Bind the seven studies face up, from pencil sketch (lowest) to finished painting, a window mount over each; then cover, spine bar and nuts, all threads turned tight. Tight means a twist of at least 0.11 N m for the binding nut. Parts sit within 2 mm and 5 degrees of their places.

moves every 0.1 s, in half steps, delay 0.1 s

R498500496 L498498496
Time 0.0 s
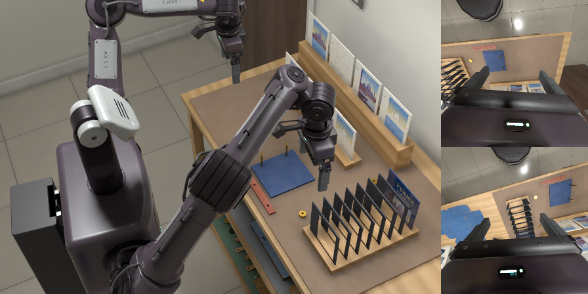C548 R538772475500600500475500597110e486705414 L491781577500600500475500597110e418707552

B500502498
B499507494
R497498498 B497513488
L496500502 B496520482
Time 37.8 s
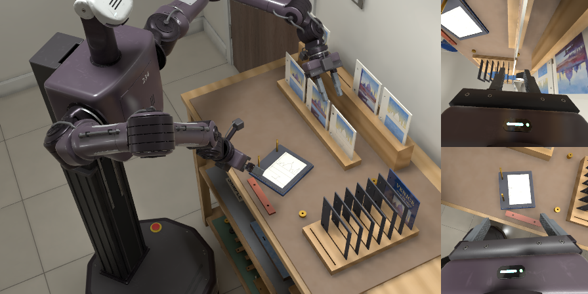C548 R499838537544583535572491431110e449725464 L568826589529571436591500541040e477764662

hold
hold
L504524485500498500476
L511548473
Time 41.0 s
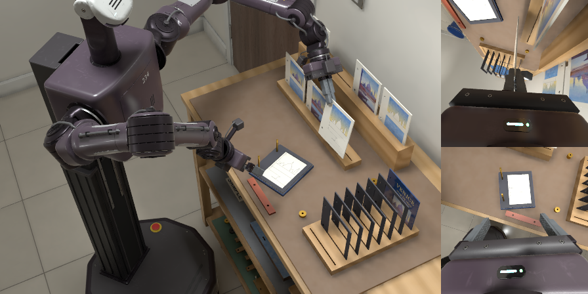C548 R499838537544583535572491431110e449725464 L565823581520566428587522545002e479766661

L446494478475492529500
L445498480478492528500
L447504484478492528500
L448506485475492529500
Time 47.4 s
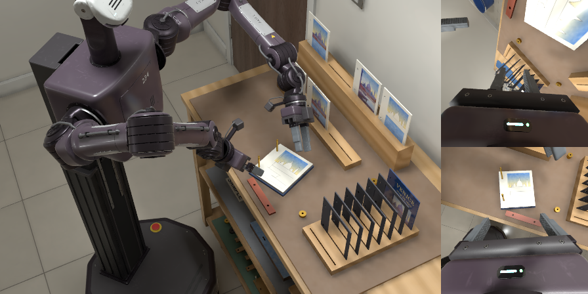C548 R499838537544583535572491431110e449725464 L542834542513559420561559553038e488769654

L517474417516514472500
L513478414516514472500
L513480414518514471500
L512480413518514471500e550488420
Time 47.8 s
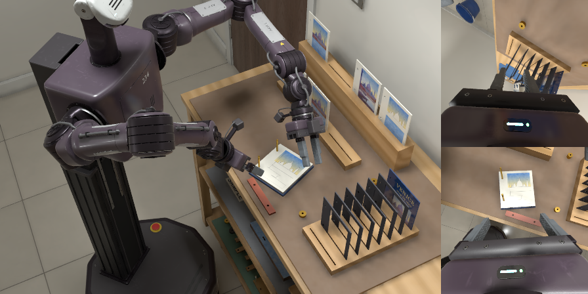C548 R499838537544583535572491431110e449725464 L547829523517566427578537551038e501770640

L511482417516514469500e545486413
L509486423516512469500e535488419
L510494442514510473500e525490436
L511502463512508479500e516492449
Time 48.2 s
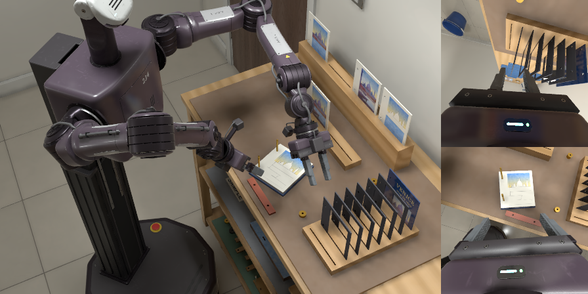C548 R499838537544583535572491431110e449725464 L550825505525570433588511546038e510767623

L508500483507504488500
hold
L497498500498500499500
hold
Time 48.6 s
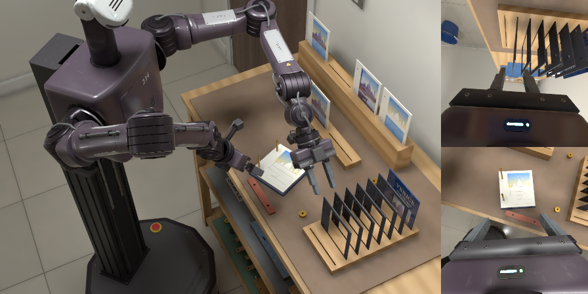C548 R499838537544583535572491431110e449725464 L552826500530571436591500542038e512766616

hold
L504526485500500500478
L509550472
L507550475
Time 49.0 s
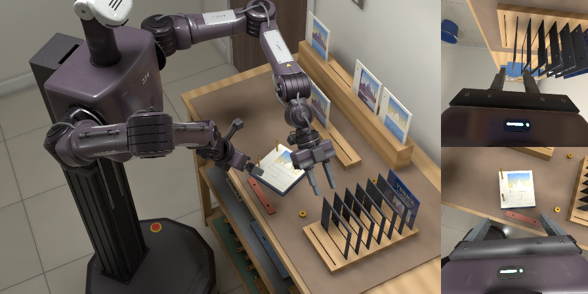C548 R499838537544583535572491431110e449725464 L553828499530570436591500542038e512767615

L504534485
L499518494
hold
hold
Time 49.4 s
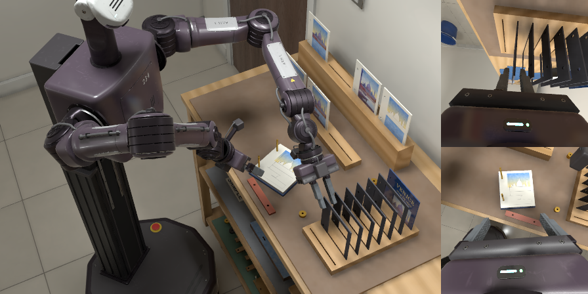C548 R499838537544583535572491431110e449725464 L554837495530571436591500542016e513771611

hold
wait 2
L496498499500500500484
hold
L497498500
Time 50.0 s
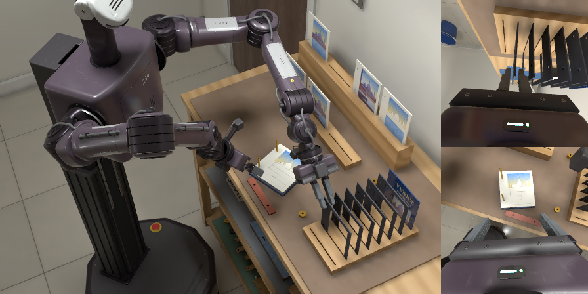C548 R499838537544583535572491431110e449725464 L554837495530571436591500542016e513771611

hold
hold
hold
L497490500
L497472500
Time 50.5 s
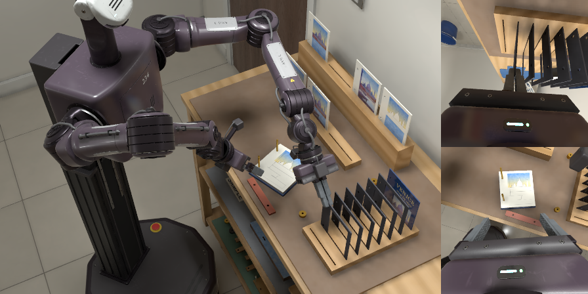C548 R499838537544583535572491431110e449725464 L554836495530571436591500542002e513771611

L498454499
L497444498e502474497
L493450509495498506500e499480512
L484470531487496520500e490500543
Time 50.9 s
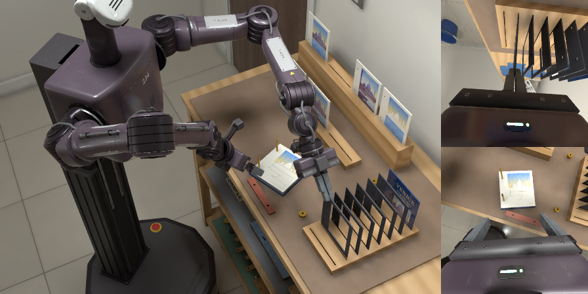C548 R499838537544583535572491431110e449725464 L554828495530570436591500542002e513768612

L476490550481494528500e482512562
L470496565477492530500
L466500573477492530500
L464500576477494530500
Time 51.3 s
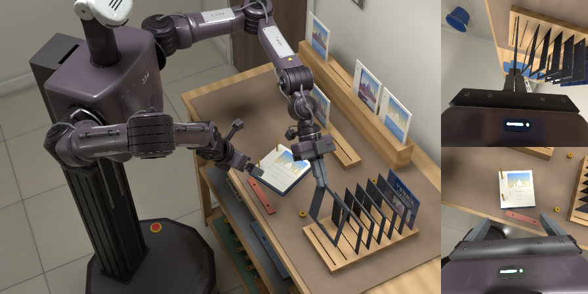C548 R499838537544583535572491431110e449725464 L550825505520566428586522545002e509769625

L462502575477494530500
L464504573477494530500
L464506573478494531500
L466508573478494531500
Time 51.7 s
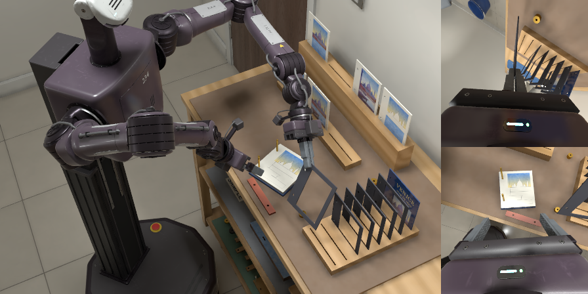C548 R499838537544583535572491431110e449725464 L543825520512558419577546544002e498772644

L468510574478492528500
L469514572478492528500
L472518572477494530500
L475520572477494530500
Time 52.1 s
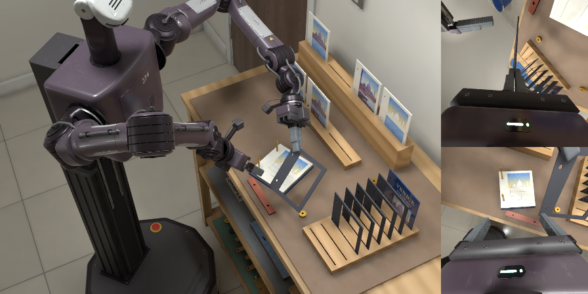C548 R499838537544583535572491431110e449725464 L536828539504543410559572537002e485770656

L479524570477494530500
L482528569478492531500
L486532570478492531500
L486536570478494528500
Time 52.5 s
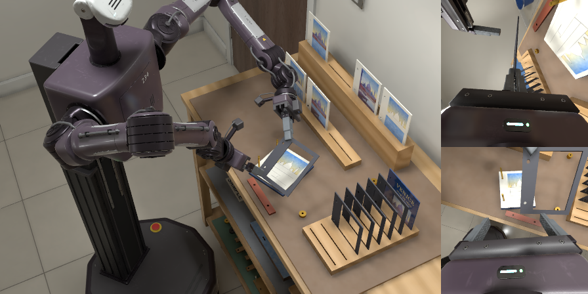C548 R499838537544583535572491431110e449725464 L531833555500527404538589525002e478768662

L488540567478492528500
L492542562478492531500
L492540549479494527500
L494538534483494522500
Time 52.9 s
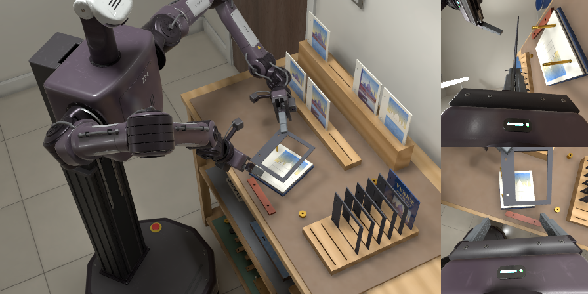C548 R499838537544583535572491431110e449725464 L529841568501513401518597513002e478772661

L495530516489496514500e518548476
L498522503
L500514497
L497508498
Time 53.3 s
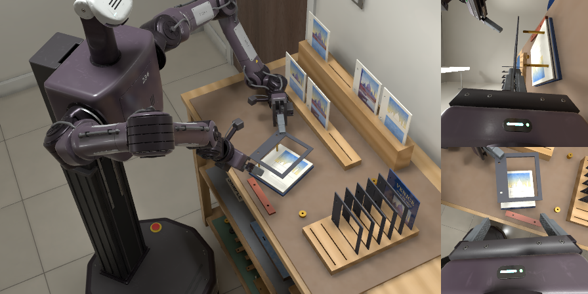C548 R499838537544583535572491431110e449725464 L529850575503503400504600503002e481781657

L497502500
L498500499
hold
hold
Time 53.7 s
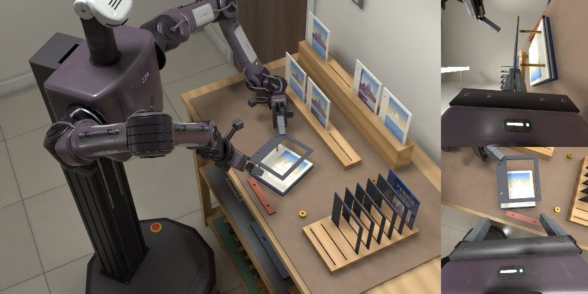C548 R499838537544583535572491431110e449725464 L529851575503503400504600503002e482782656

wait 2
L498500499
L498504499499500502500
L497510500
L497514500502500501500
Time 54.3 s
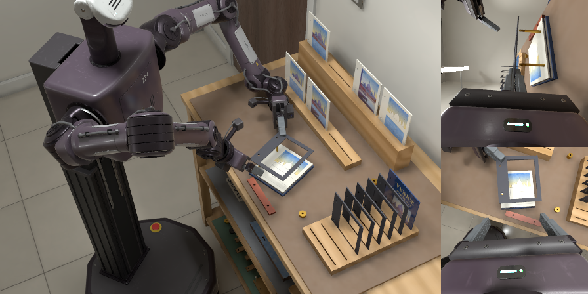C548 R499838537544583535572491431110e449725464 L529852575503503400503600503002e482783656

L498516499506500505500
L497516498509500507500
L497518498512500507500
L498518499514500505500
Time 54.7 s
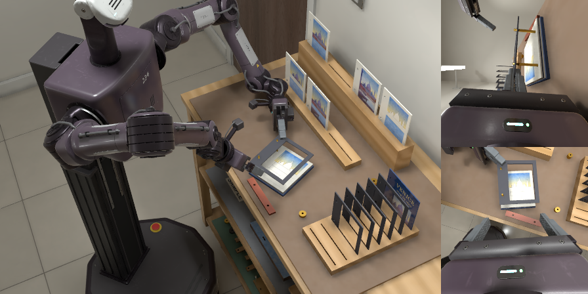C548 R499838537544583535572491431110e449725464 L529856575503507400500600507002e482784655

L497518500514500505500
L498510499
L497502498502500501500
hold
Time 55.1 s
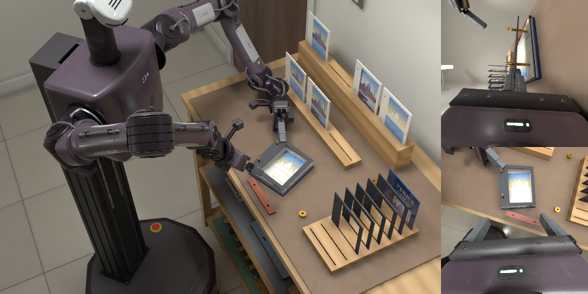C548 R499838537544583535572491431110e449725464 L529860575502515401496599515002e483781656

hold
L498496499500500500534
hold
hold
hold
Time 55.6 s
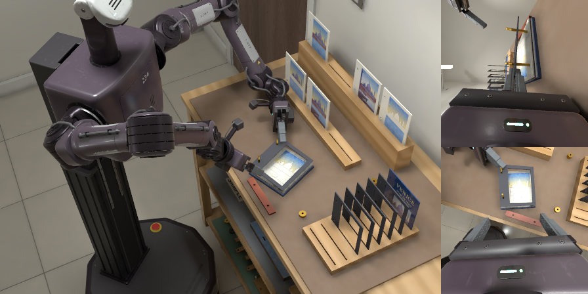C548 R499838537544583535572491431110e449725464 L529860575502515401496599515002e483781656

hold
hold
hold
hold
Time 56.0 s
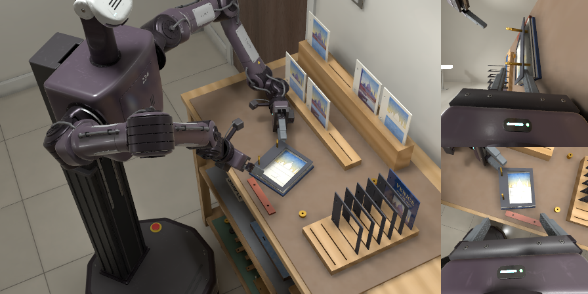C548 R499838537544583535572491431110e449725464 L529860575502515401496599515036e483781656

L496498505
L495498526508500499500
L496498550516500499500
L497492563520502500500
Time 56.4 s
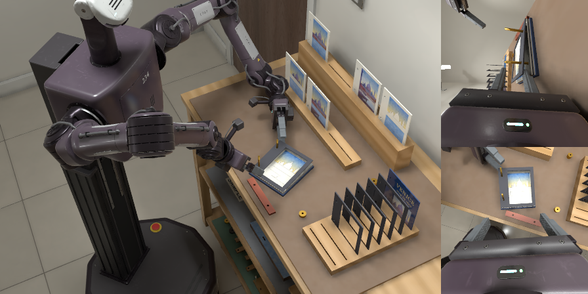C548 R499838537544583535572491431110e449725464 L529860577502517402496598517036e482780657

L496484560521502499500
L499468527521502486500
L502456491520504475500
L507442475519506469500
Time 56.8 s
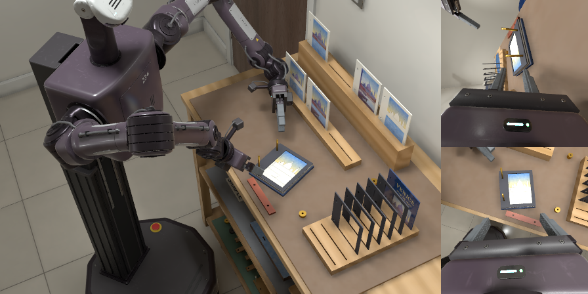C548 R499838537544583535572491431110e449725464 L529855588503533406503594533036e475768663

L515436474519506469500
L527434478519506469500
L538436481519508469500
L548438487518510471500
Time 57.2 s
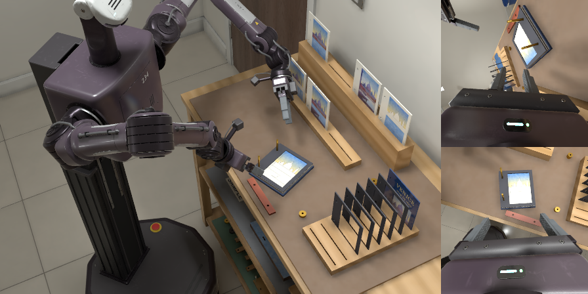C548 R499838537544583535572491431110e449725464 L534841583509545411526585546036e468761667

L557438491518512471500
L566442496518514471500
L572444498516516472500
L577448502516516472500
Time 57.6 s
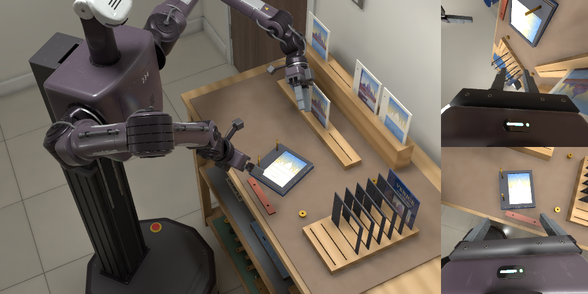C548 R499838537544583535572491431110e449725464 L548829581511554417549570553036e469761666

L582450505516516472500
L585452508518516473500
L586452506519516472500
L585454505518516471500
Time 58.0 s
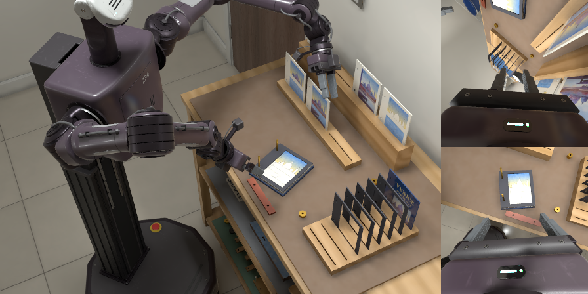C548 R499838537544583535572491431110e449725464 L568818583514562423568551553036e481766660

L585456505516516472500
L583460504516514472500
L582462503518514471500
L579470503519514469500
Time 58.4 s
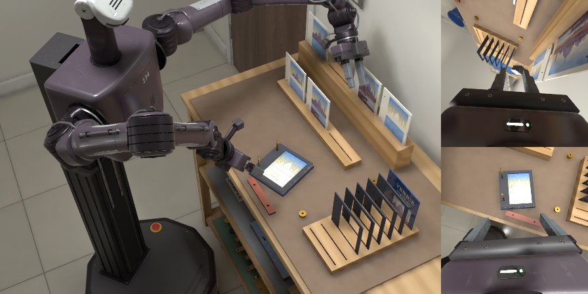C548 R499838537544583535572491431110e449725464 L587809584519567429583528549036e497766646

L576476503517512468500
L567494509515508471500
L553508510513506477500e531480431
L528508509508504486500e518486453
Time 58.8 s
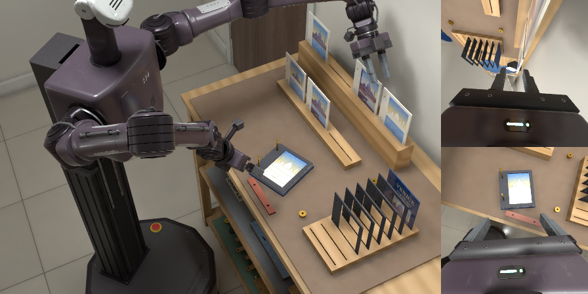C548 R499838537544583535572491431110e449725464 L603806585528570435590504543036e507759629

L508500503
hold
hold
hold
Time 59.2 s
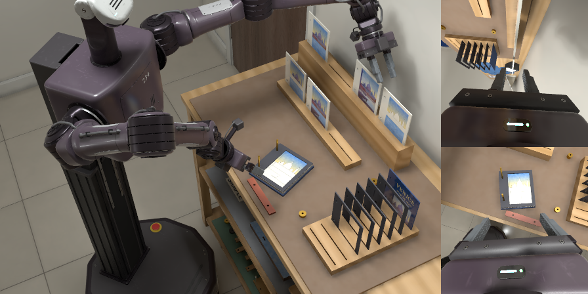C548 R499838537544583535572491431110e449725464 L606806586529571436591500542036e510757624

hold
L490500497
L488500496
hold
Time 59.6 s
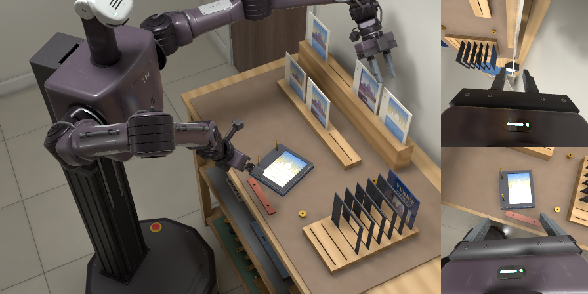C548 R499838537544583535572491431110e449725464 L606807586530571436591500542036e509757625

L491500498
hold
hold
L498524483500500500480
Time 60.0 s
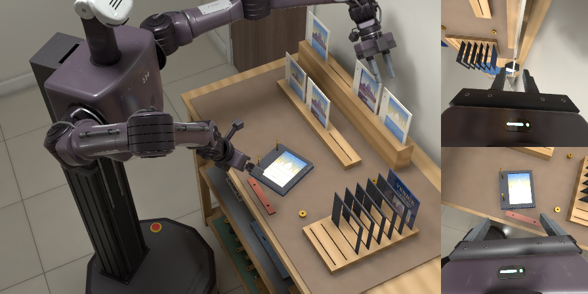C548 R499838537544583535572491431110e449725464 L606807586530571436591500542036e509758626

L503550470
L504550472
L501534483
L496516492
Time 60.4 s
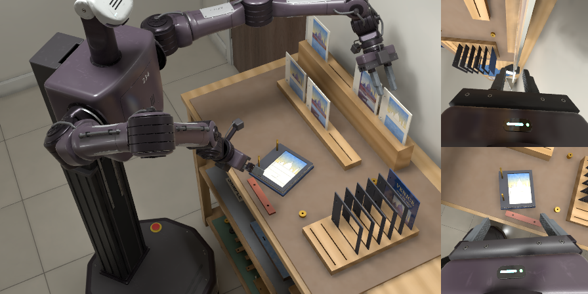C548 R499838537544583535572491431110e449725464 L608816582529571436591500542034e510762622

hold
hold
hold
hold
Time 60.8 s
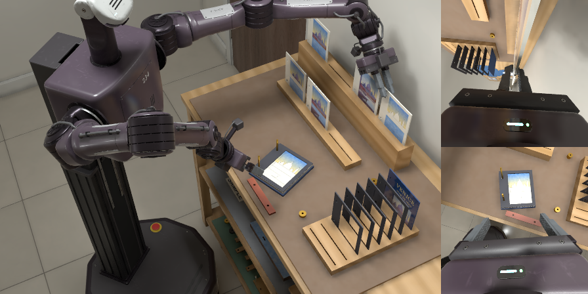C548 R499838537544583535572491431110e449725464 L608817581530571436591500542016e511763622

hold
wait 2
L493496499
hold
hold
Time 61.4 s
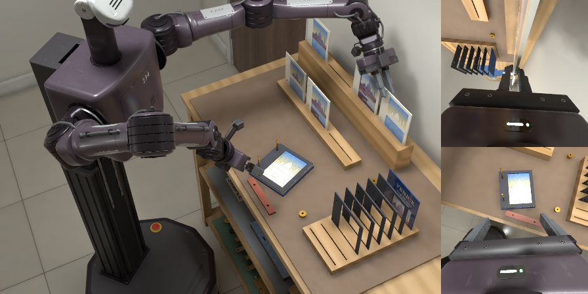C548 R499838537544583535572491431110e449725464 L608817581530571436591500542016e511763622

hold
L492498497500500500484
hold
hold
hold
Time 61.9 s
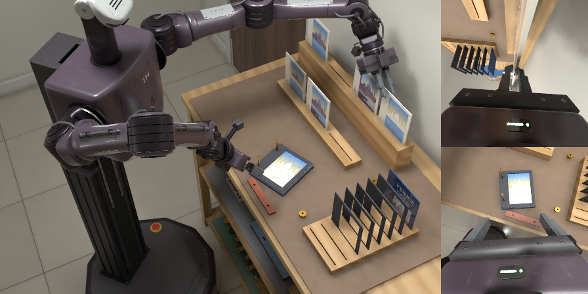C548 R499838537544583535572491431110e449725464 L608817581529571436591500542016e511762621

hold
hold
L491488498
L491472498
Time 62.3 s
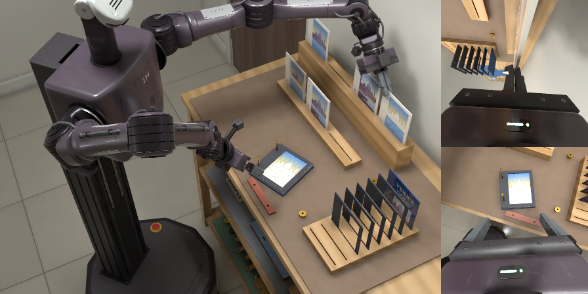C548 R499838537544583535572491431110e449725464 L608817581529571436591500542002e511762621

L491454498
L491442498
L481452492495498506500
L461474482485494519500e496496512
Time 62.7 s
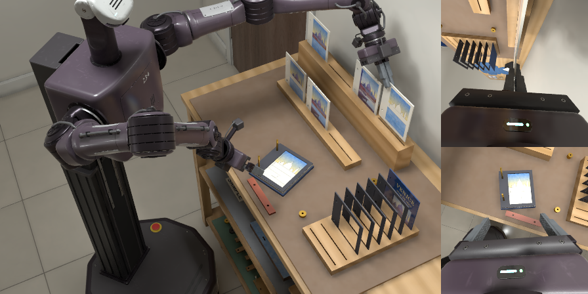C548 R499838537544583535572491431110e449725464 L608807581529571436591501542002e511758621

L440498473478492528500e485520542
L425512470477492530500e474540563
L415516469477492530500
L406516468477490530500
